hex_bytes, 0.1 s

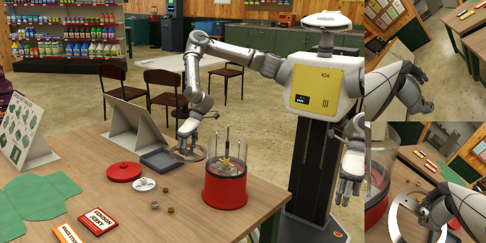R 25 639 1241, 0 100 1, -73 0 -68, 22, tips 15 31 134, 25 69 135, 6 69 135, -11 46 60. L 510 589 835, 0 100 0, 49 0 87, 56, tips 13 -15 134, 26 -87 135, 7 -87 135, -11 -43 72. Base. Camera 794, 0 37 93, 100 0 0

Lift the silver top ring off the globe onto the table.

7F5809929800800800ED480080080080080080080080080080080080080080080080080080075D800800800800800800800800800800800800800800800
